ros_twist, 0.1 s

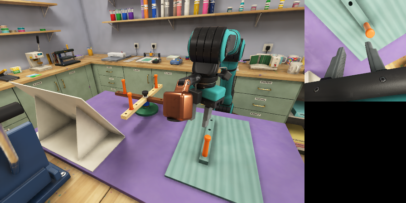R 887 17 163, 0 -1 -100, 30 95 -1, 38. Camera 1284 119 440, -72 -51 -47, -56 83 -5

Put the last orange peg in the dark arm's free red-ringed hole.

twist: {linear: {x: 0.007, y: 0.057, z: -0.055}, angular: {x: 0.03, y: -0.02, z: 0.04}}
gripper: {position: 0.038}
